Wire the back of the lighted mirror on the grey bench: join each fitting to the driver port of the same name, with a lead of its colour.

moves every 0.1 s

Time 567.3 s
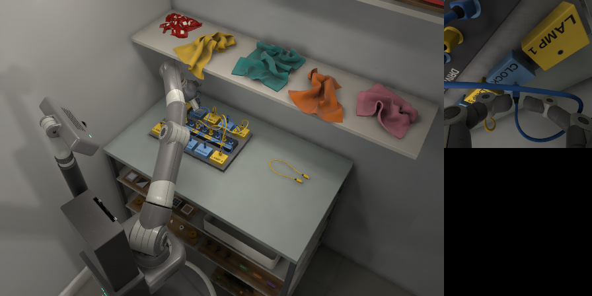C548 R476827619543589514483493598015t500480658i530624657m500518659r470625657e457772512

hold
hold
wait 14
R500500499t500505500m500496501
hold
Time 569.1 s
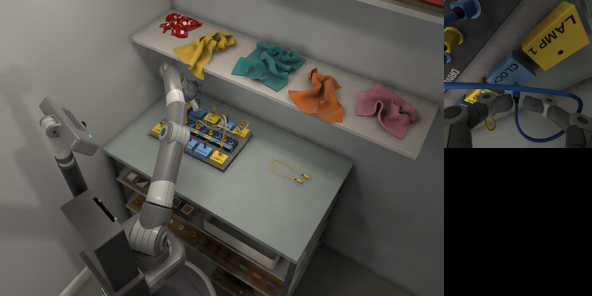C548 R476827619544589514483493598011t500482658i530624657m500516660r470625657e457772512

R501500499m500495500
Rt500504500m500495500
Rt500504500m500495500
R500500500t500499500m500498500
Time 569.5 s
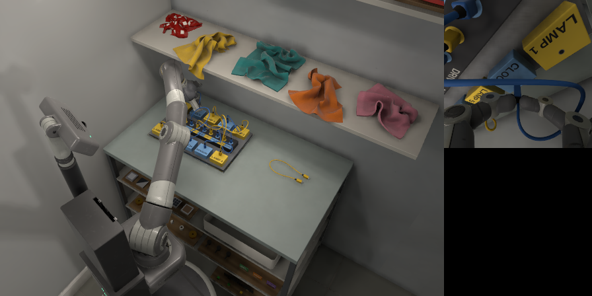C548 R477827619544589514483493598004t500485659i530624657m500512661r470625657e457772511

Rt500507496i500499502m500488493r500498502
R499501501t500514491i500496504m500477485r500494505
R500503500t500520486i500493506m500470477r500491508
R500506500i500493506r500492507
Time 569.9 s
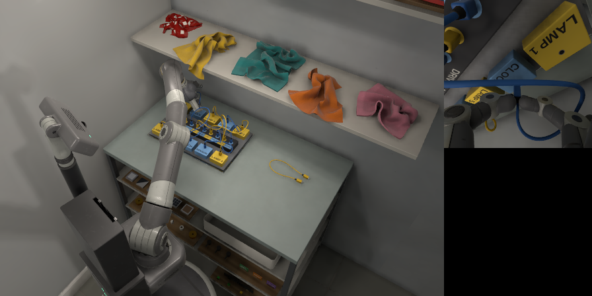C548 R477827619544589514483493598003t500485658i530620661m500512661r470618662e457772511

R501509501i500492506r500492506
R502511501i500492506r500492506
R502512501i500492506m500469477r500494504
R502512501i500492505r500498501
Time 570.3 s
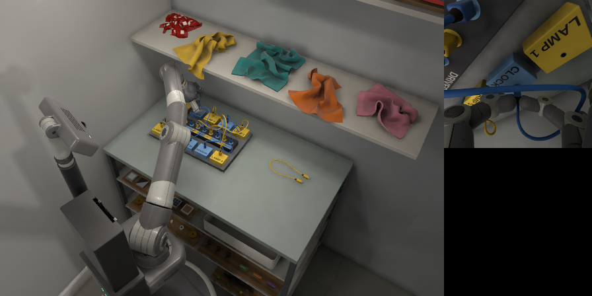C548 R476829619544589515483493598004t500485658i530611668m500512661r470607671e458772511

R503514501t500520487i500492505
R503517502i500492505
R503517502i500492504
hold
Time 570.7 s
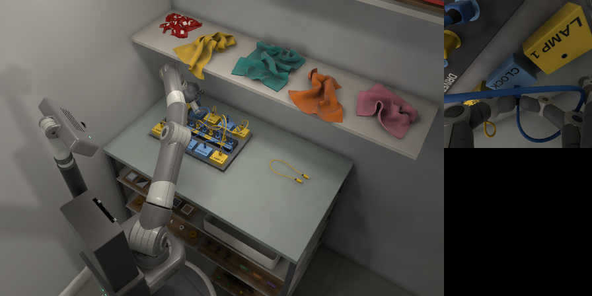C548 R477829619544589515482492598004t500485658i530601674m500512660r470603673e458772511

hold
R502507501i500495502m500469478r500505497
R500501500
R500500500
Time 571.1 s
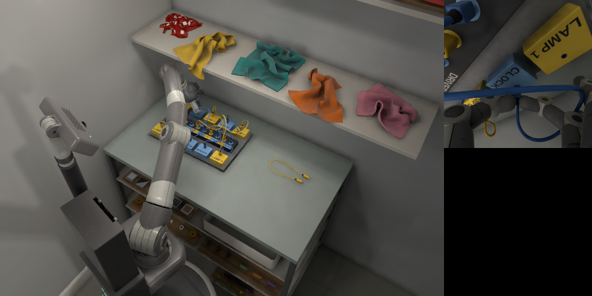C548 R476829619543589514483493598003t500485659i530595676m500512661r470607671e458772511

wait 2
R501499500t500518488i500502499m500472480r500502499
R500498500t500508493i500514493m500485489r500505496
Rt500497499i500522487m500502497r500513490
R500497500t500492500i500520488m500509499r500513490
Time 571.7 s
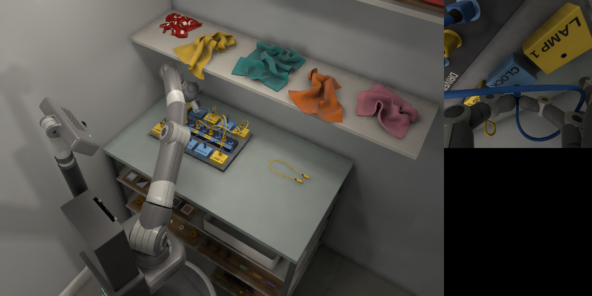C548 R476829619544589514483493598003t500485658i530603672m500511660r470608670e457772511

R498495499501500498500t500492500i500516489m500510500r500512491
R495493498501499496500t500494500i500511491r500506495e500495498
R490488497501499494500t500498500i500506495m500503501r500505496
R488483495501498492500r500504496
